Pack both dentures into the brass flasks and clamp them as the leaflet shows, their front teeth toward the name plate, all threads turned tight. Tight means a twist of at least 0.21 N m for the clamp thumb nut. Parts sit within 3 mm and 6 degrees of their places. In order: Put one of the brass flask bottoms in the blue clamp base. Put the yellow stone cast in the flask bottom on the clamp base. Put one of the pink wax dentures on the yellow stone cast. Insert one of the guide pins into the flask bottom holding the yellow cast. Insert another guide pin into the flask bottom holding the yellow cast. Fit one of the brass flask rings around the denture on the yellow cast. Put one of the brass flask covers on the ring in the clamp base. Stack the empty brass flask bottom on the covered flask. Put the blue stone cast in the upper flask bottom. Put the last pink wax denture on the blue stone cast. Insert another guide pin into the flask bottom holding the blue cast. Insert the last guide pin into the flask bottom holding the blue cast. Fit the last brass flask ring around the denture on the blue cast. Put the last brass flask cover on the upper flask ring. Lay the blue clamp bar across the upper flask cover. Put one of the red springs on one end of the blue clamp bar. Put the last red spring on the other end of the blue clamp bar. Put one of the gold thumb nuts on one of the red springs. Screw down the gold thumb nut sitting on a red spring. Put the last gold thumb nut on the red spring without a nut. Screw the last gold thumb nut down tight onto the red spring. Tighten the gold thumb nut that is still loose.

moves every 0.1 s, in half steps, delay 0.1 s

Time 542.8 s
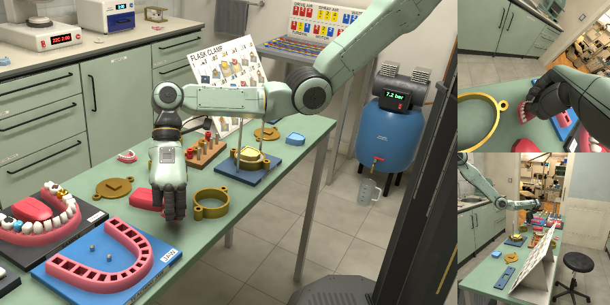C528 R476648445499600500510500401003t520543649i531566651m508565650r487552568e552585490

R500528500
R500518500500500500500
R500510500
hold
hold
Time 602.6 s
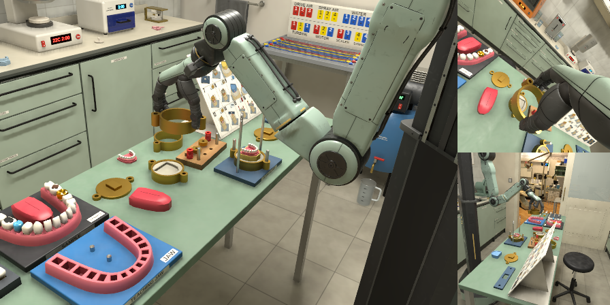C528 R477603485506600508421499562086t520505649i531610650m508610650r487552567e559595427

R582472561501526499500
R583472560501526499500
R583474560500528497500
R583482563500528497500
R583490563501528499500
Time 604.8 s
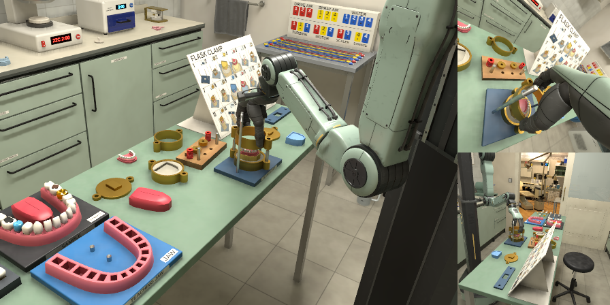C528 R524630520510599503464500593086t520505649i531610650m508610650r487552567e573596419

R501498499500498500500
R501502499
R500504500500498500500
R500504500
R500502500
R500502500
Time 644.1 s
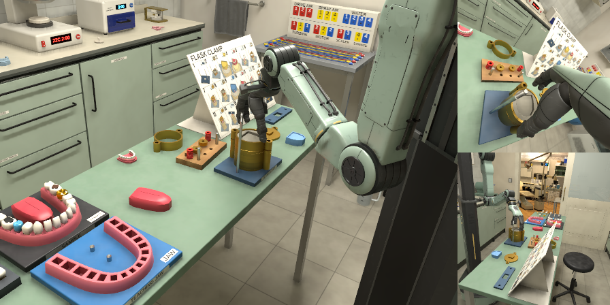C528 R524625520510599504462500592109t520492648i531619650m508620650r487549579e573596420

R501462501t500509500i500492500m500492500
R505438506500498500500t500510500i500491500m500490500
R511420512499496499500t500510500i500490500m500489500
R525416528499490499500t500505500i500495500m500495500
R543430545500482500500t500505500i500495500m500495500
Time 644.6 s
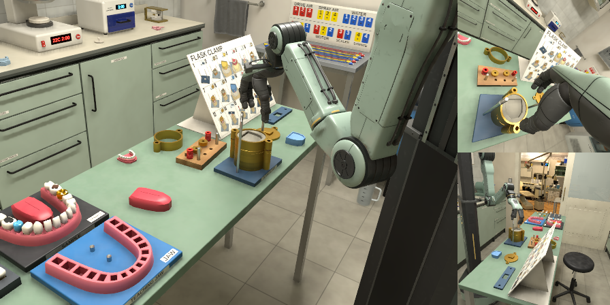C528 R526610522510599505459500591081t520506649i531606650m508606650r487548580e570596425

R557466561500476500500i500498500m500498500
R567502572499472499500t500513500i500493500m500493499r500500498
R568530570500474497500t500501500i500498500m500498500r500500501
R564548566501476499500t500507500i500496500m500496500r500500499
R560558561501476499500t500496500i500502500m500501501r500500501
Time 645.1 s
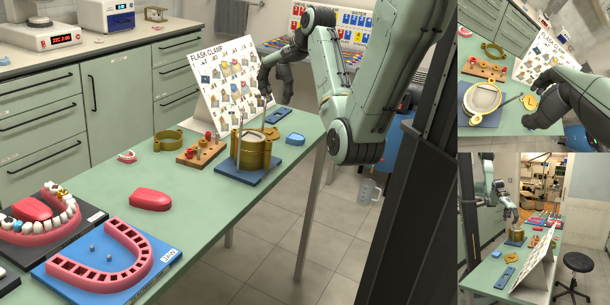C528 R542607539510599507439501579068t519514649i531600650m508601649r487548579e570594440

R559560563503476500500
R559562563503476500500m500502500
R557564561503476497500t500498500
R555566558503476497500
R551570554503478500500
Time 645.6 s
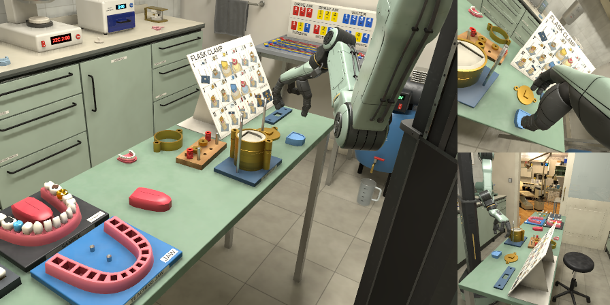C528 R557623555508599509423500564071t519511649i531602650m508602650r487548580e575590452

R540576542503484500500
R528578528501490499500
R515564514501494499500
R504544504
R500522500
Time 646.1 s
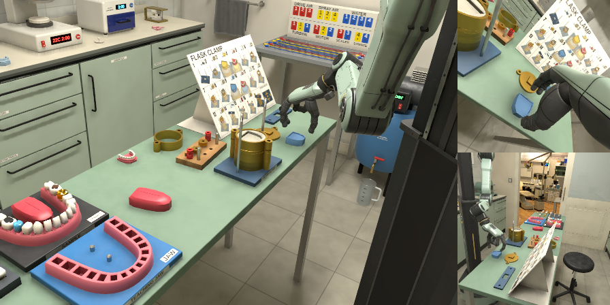C528 R567644566506599511415500553072t519511649i531602650m508602650r487548580e580586462

R500506500
hold
R500500500
hold
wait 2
R499516499
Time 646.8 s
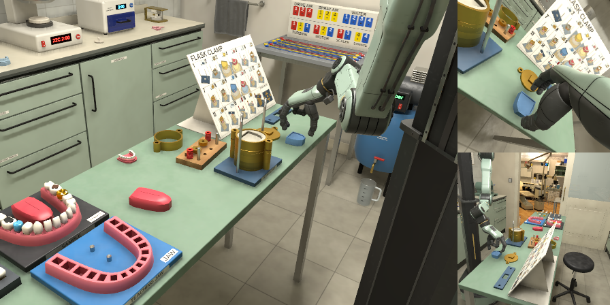C528 R567645566507599512415500553072t519511649i531602650m508602650r487548580e580586462

R499530499
R499530499
R500524500
R500514500
hold
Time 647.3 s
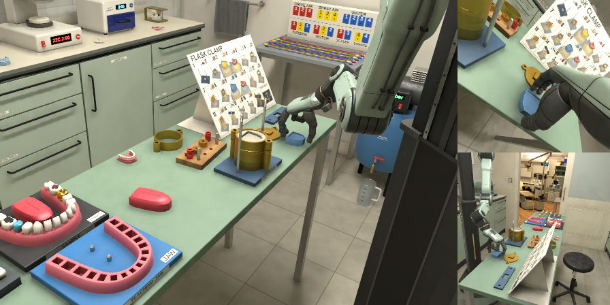C528 R567652566507599512415500553072t519511649i531602650m508602650r487548580e580586463

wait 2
Rt500503500i500497500m500497500
Rt500505500i500495500m500495500
Ri500495500m500495500
Rt500504500i500495500m500495500
Rt500504500i500495500m500495500
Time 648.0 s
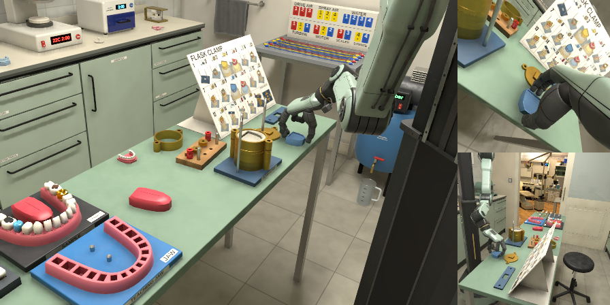C528 R567652566507599512415500553063t520515649i530597650m508597650r487548580e580586463

Ri500495500m500495500
Rt500504500i500495500m500495500
Rt500504500i500495500m500495500
Rt500499500i500499500m500499500
Rt500507499i500498499m500498499r500500499
Rt501515498i500494499m500495498r500500496
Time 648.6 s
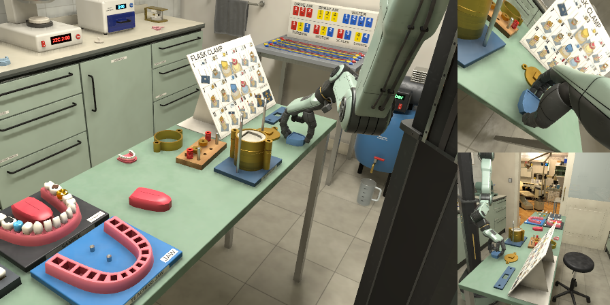C528 R567652566507599512415500553053t520518649i531590650m508590650r487548580e580586463

Rt501520497i499491499m500492498
Rm499491498r500500496
Rt501519497i499489499m499489498r500500497
Rr500500497
Ri499490498r500501497
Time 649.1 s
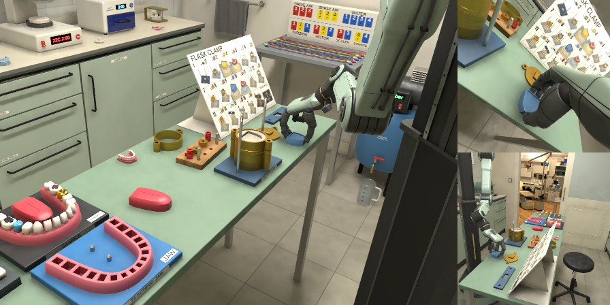C528 R567652566507599512415500553050t519521649i530589650m508589650r487548574e580586463

hold
R500492500t502520496m500491497r500501497
R500476500
R500452500r500501497
R500428500
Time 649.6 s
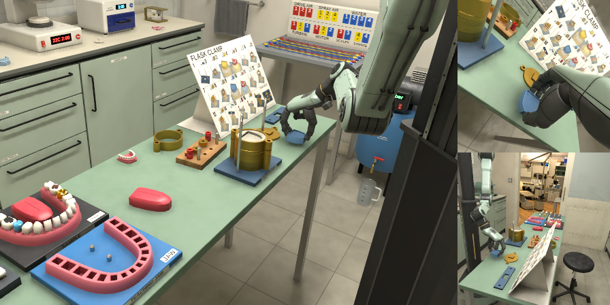C528 R567648566507599512415500553050t520520649i530589650m508589650r487550570e580586462

R495412494
R487404485499500499500t501520497m500491498r500502499
R475408472
R460418458
R451424448
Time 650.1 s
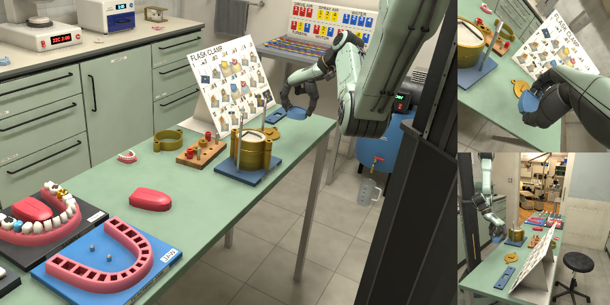C528 R564626563508599512415500553050t520520649i530589650m508589650r487552567e579587460

R449424446
R449426446
R449426446
R448428445499500501500
R444434443
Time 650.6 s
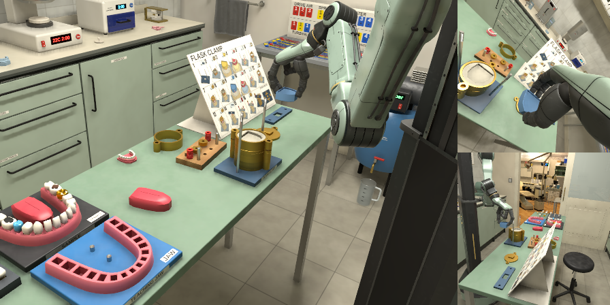C528 R549603547508599513415500553050t520520649i530589650m508589650r487552567e574590454

R438450437
R433472428
R430496425
R432516427
R444544440499500501500
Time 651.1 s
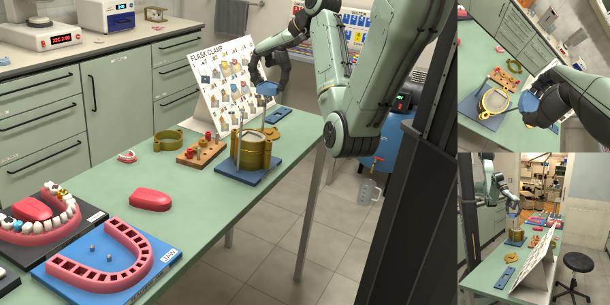C528 R532595528508599512415500553050t520521649i530589650m508589650r487552567e569592446

R463574461
R480592478
R489594488
R495580494
R497558497
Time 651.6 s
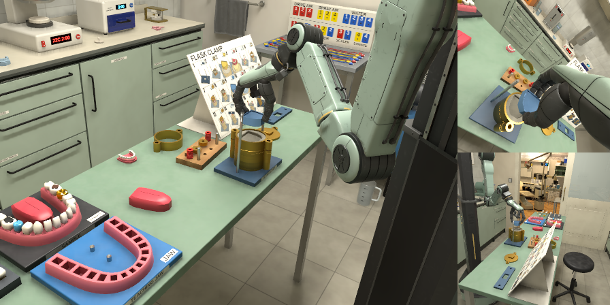C528 R524617520508599511415500553050t520521649i530589650m508589650r487552567e570596428

R500532497
R500512500
R501502501
hold
hold
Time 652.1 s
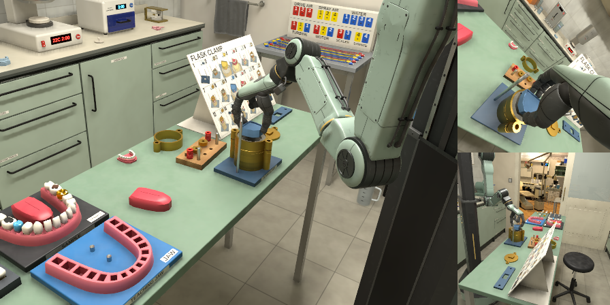C528 R524623519507599512415500553050t520521649i530589650m508589650r487552567e572596424

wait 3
R500502500
R500504500
R500506500499498501500
R499508501
R500508503500500503500
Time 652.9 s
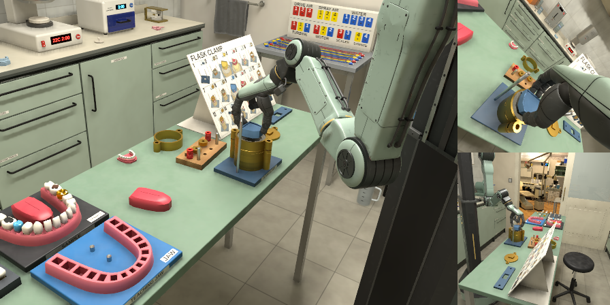C528 R524624519507599511415500553050t520521649i530589650m508589650r487552567e572596424

R500506500
R500504500500500500500
R500504500
R500504500
R500504500
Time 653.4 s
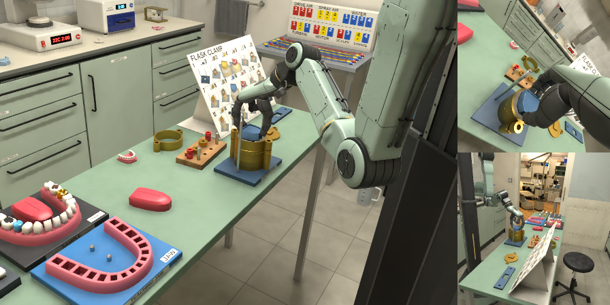C528 R523626520506599511415499553050t520521649i530589650m508589650r487552567e572596424

R500504500
R500508497
R500508497
R500504500
R500502500
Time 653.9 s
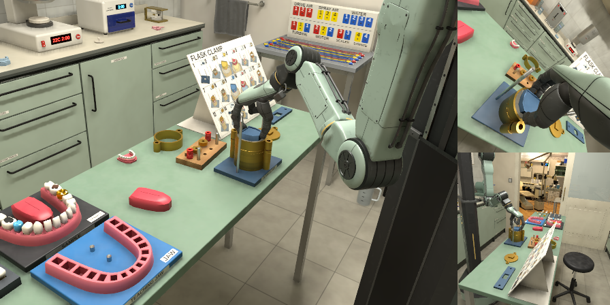C528 R523627520506599511415499553050t520521649i530589650m508589650r487552567e572596423

hold
hold
Rt500515498i500493499m499493498
Rt500505500i500498500m500497500
R500498500t500499500i499500500m501500500
Ri499500500m500501500
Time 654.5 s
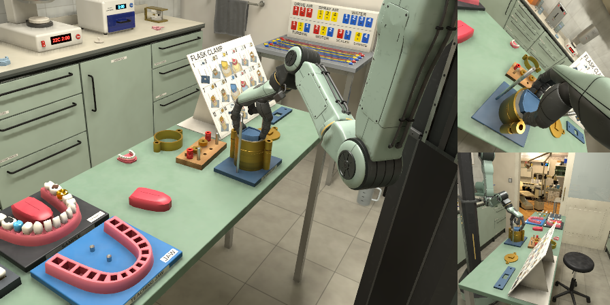C528 R523628520506599511415499553051t519520649i531590650m508590650r487552567e572596423

Rt500499500i500501500
R501498499t500499500m500501500
R501490499t500496500i500503500m500503500
R501480499t500492500i500507500m500507500r500498503
R500476500t500493500i500507500m500507500r500497507
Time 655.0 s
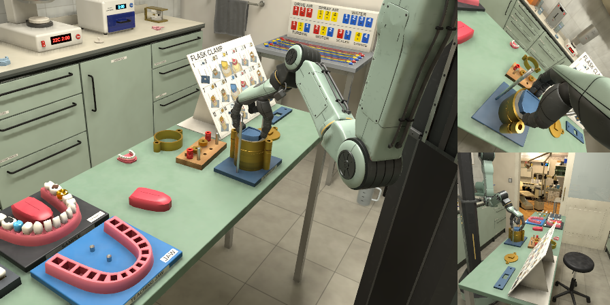C528 R523626520506599511415499553057t519517649i530593650m508594650r487552567e572596423

R500478500t500497500r500497508
Ri500501500m500501500r500499507
R500496500t500501500r500500505
hold
Rr500500502
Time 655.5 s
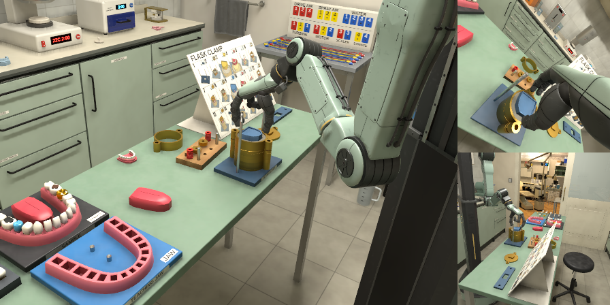C528 R524622520506599511415499553067t519513649i530599650m508599650r487549578e572596425

R499498501t500502500i500499500m500498500
R490486501t500505500i500495500m500495500
R477470502
R457452503499502501500t500502500i500499500m500498499
R440442502t501508499i500497499m500496498r500500498
R422446503497504500500t500499500i500499500m500499500r500499500
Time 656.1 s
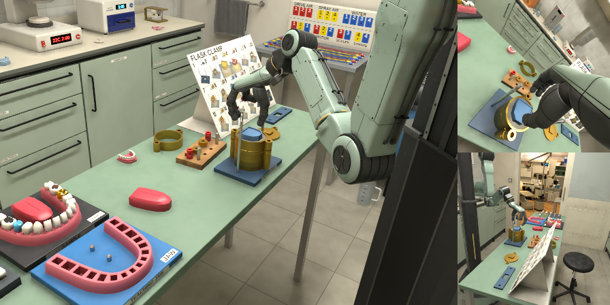C528 R518616520505599511415499553058t519518649i530595650m508594650r487549579e570596429

R409462503497504500500t500504500i500496500m500497500r500499500
R401488503497504503500t500498500i501500500m500501500r500500501
R398510503497504503500t500499500m500501500
R401524503498504504500i500502500
R402534504498504504500
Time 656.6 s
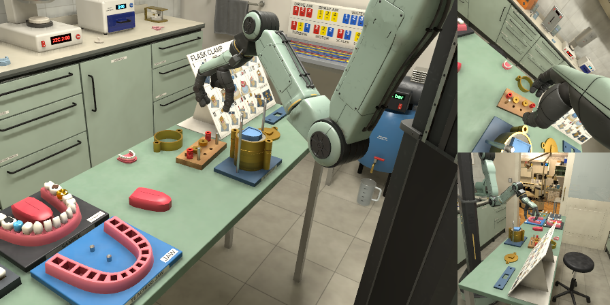C528 R493609521506600508417500556054t520520648i531593650m508593649r487548579e559593440

R405540505500504503500
R405542505500504503500
R404542503498504504500
R404542503498504504500
R406542503500504503500
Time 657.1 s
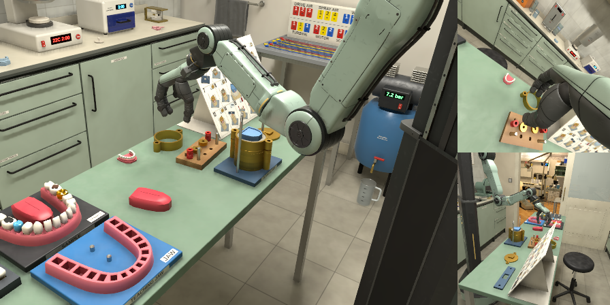C528 R466619522504600505420500560055t519519649i530594650m508593650r487548579e547589446

R408546505500504503500
R412552504498504504500
R418560504498504504500
R435570505
R453574502500502503500
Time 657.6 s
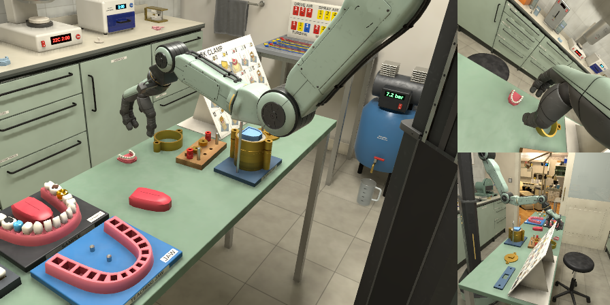C528 R443631522504600503422501563055t519519649i530594650m508593650r487548579e532581452

R474562501
R490542501
R499522501
hold
hold
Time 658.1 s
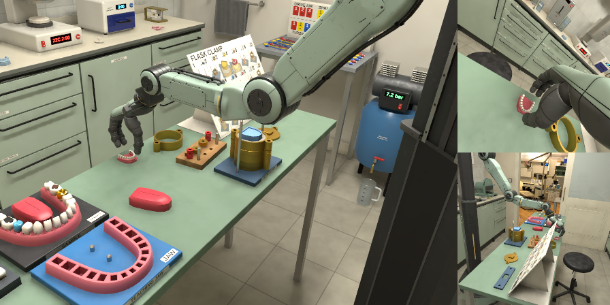C528 R433647523503600502423501564055t519519649i530594650m508593650r487548579e526577454

hold
hold
hold
hold
R500516500501502501500
R500530500
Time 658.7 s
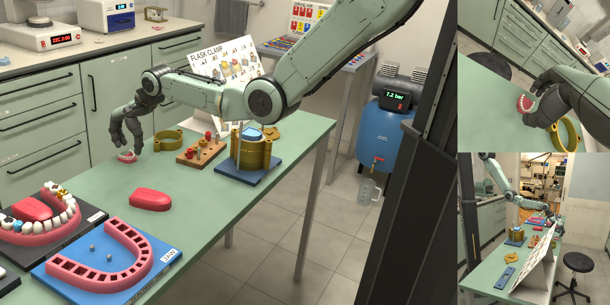C528 R433647523502600503423500564055t519519649i530594650m508593650r487548579e526577454

R501532499
R500522500
R500512500
hold
hold
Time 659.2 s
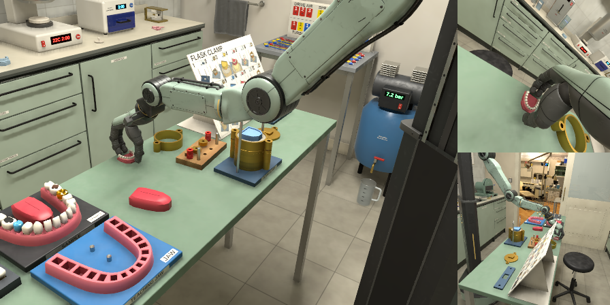C528 R433653523502600503423499564055t519519649i530594650m508593650r487548579e525576455

Rt500502500i500498500m500499500
Rt500505500i500495500m500495500
Rt500505500
Rt500504500i500495500m500495500
Rt500504500i500495500m500495500
Ri500495500m500496500
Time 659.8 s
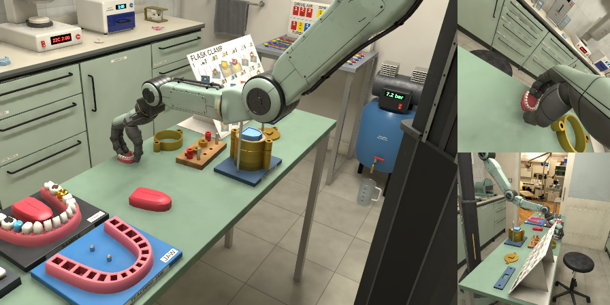C528 R433653523502600503423499564044t520524649i530588650m508587650r487548579e525576455

Rt500504500i500495500m500496500
Rt500504500i500495500m500496500
Rt500504500i500495500m500496500
Rt500499500i500495500m500501500
Ri500497500m500501500
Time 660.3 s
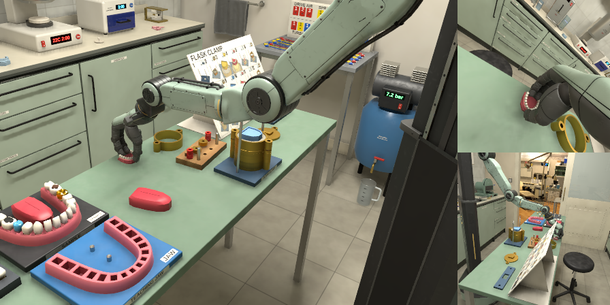C528 R433653523502600503423499564035t520527649i531581650m508582650r487548579e525576455

Rt500505499i500498499m500498499
Rt501511498i500498499m499495499r500500497
Rr500500496
Ri500497499
Rm500496499r500500497
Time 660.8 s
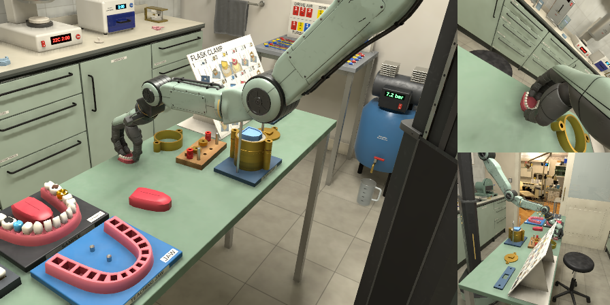C528 R433653523502600503423499564034t520529648i531580650m508582650r487549577e525576455

Rr500500497
Rr500500497
Rr500501497
R500498500t500509499r500501497
R501484499i499496499r500501497
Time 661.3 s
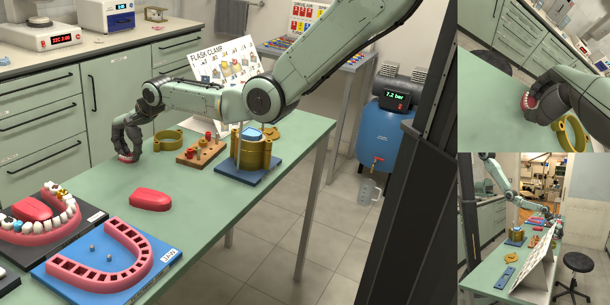C528 R433653523502600503423499564033t520529648i531580650m508582650r487549572e525576455

R506466500m500495498r500501497
R516442499
R528424499
R543420497499498499500m499496499r500501499
R558426496499496499500
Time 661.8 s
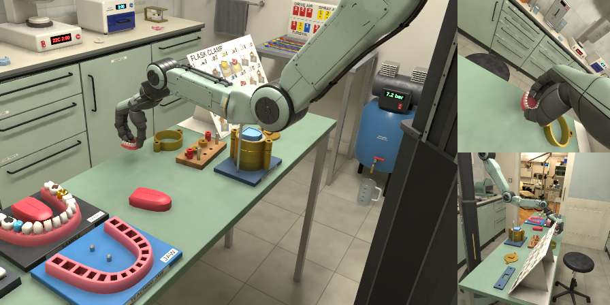C528 R438639523501600503423499564032t520529649i530580650m509582649r487550568e530580452

R575436497500496500500
R590448495499494499500
R598458496499494499500
R601462496499494499500
R602466497499494499500
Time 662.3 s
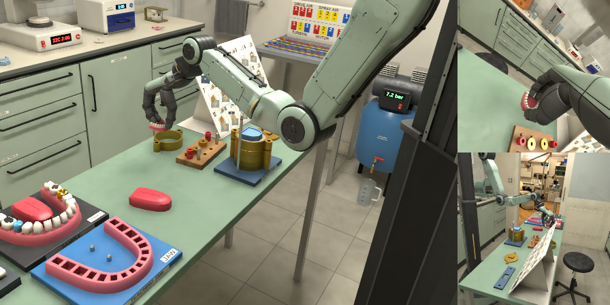C528 R461624522501600504420498560032t519529649i530580650m508582649r487551567e544588446

R602470497499494499500
R604472496499494499500
R604472496499494499500
R604476496499494499500
R606482496499494499500
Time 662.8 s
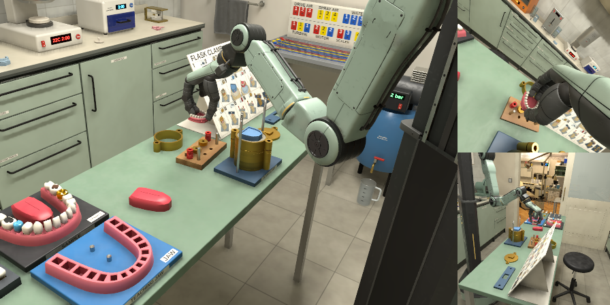C528 R489615521500600504417498556032t519529649i530580650m508582649r487551567e559593440

R606492496499494499500
R606502496
R599516497499496499500
R591528497499494499500
R565532498
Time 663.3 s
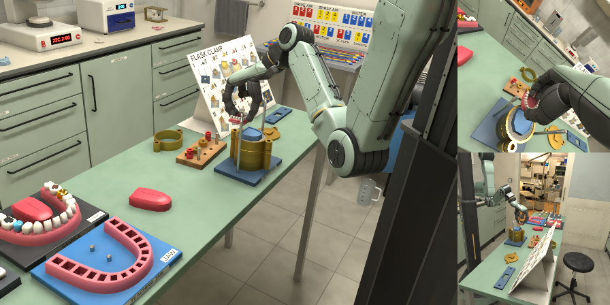C528 R517616519500600504414498551032t519529649i530580650m508582649r487551567e569595432

R533530500
R510520499
hold
R500500500
hold
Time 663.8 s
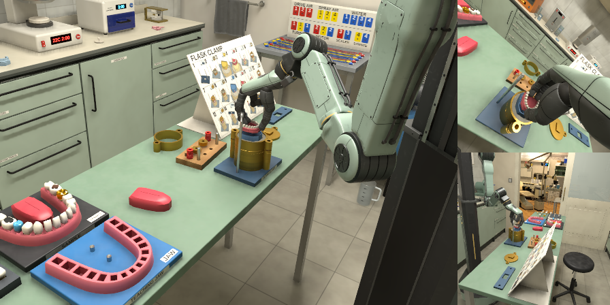C528 R524621519500600504414498551032t519529649i530580650m508582649r487551567e571596428

hold
R500500500
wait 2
R500500500500498500500
R501504501
R500506503
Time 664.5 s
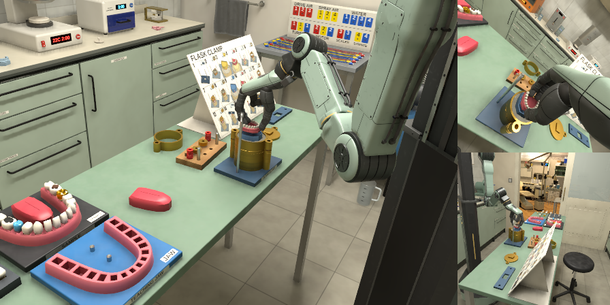C528 R524621519501600504413499550032t519529649i530580650m508582649r487551567e571596429

R500506503
R500504503500498497500
R501504501
R500504500500500500500
R501506499
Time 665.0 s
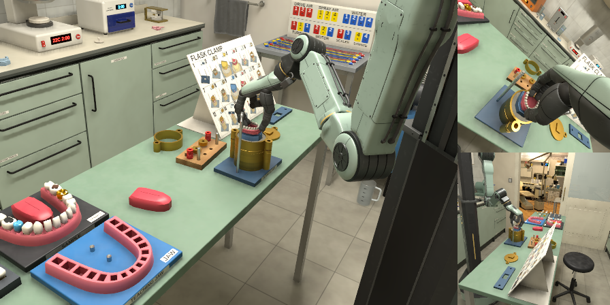C528 R524622520502600504413500549032t519529649i530580650m508582649r487551567e571596429

R501506499
R500504500
R499504501
R500504500
R500504500
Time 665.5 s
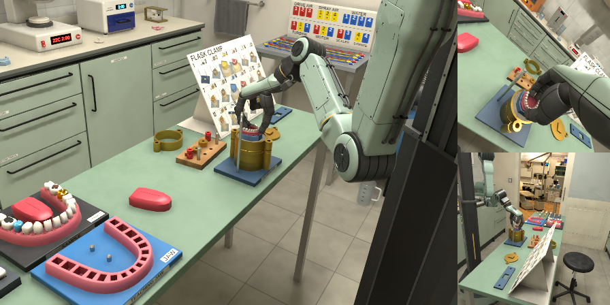C528 R524624520501600504413499549032t519530649i530580650m508582649r487551567e571596429

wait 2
Rt500505499i500498500m500498500
R500500500t500501500i500499500m500499500
Rt500499500i500501500m500501500
hold
Rt500499500i500501500m500501500
R500498500t500499500i500502500m500502500
R500482500t500496500i500505500m500505500
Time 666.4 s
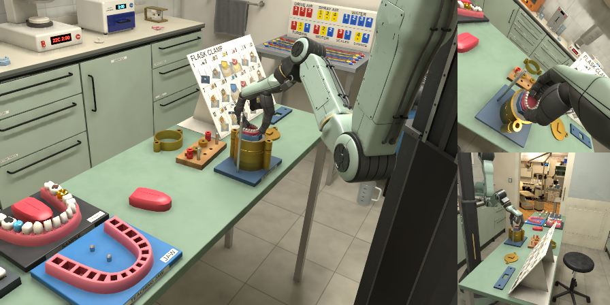C528 R524624520501600504413499549035t519528649i530581650m509583650r487551567e571596428

R500466500t500495500i501508500m500507500r500498505
R500460500m500505500r500499506
R500464500t500499500i501503500m500501500r500499508
R499480499r500499507
Rr500499505
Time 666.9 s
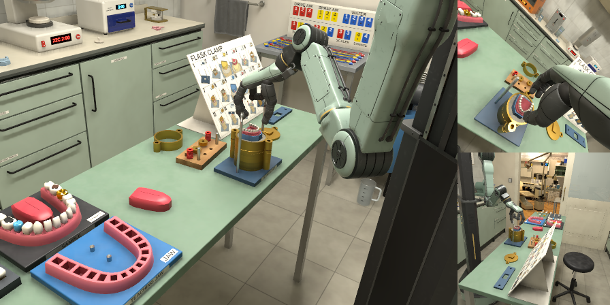C528 R524616520501600504413499549047t519523649i531589650m509589650r487550575e570595431

R500500500r500499503
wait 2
Rt500496501i499505502m499495498
Rt500485502i496517503m498480485
Rt500474501i494526501m498466462
Rt501473498i492526497m500473452
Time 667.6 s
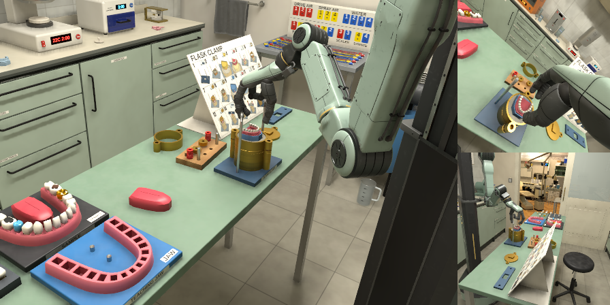C528 R524615520501600504413499549052t519517650i529597652m507580644r487548579e570595432

Rt501479496i493518495m501487461
Rt500489497i495509497m501497483
Rm501499493
Rm500500496
hold
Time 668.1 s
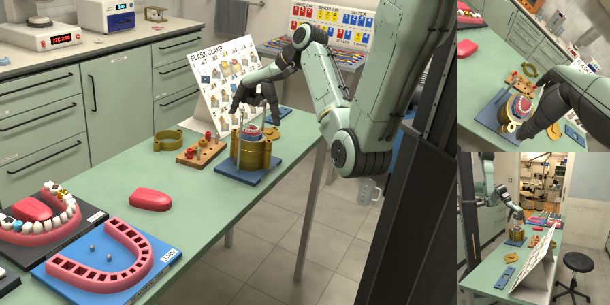C528 R524615520501600504413499549082t519488647i520626648m508552593r487548579e570595432

Rt500507502i500498501
R495496507500506500500t500510501i500495501
R488494513500514503500t500512501i500492502
R480494523500522503500t500511500i500491501
R473494530501530501500t500510500i500490500
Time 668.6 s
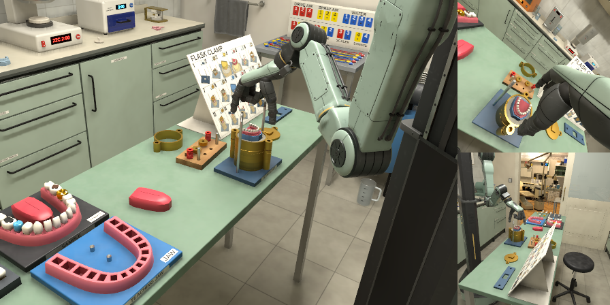C528 R523615521501600503416499554069t519498649i520620650m507552590r487548579e570595432

R468496534501534501500t500511500i500490500
R467498535503536503500t500511500i500490500
R468500536503536503500t500511500i500490500
R470502535503536503500t500510500i500490500
R468506536503536503500t500509500i500490500
